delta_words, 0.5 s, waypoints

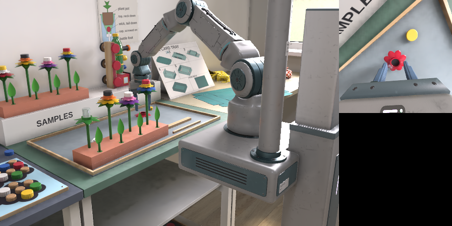R -128 444 1509, 1 100 0, 96 0 29, 45. Base. Camera 1267, 0 30 95, 100 1 0

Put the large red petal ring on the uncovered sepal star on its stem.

R left 1 down 19 away 1 B500500500
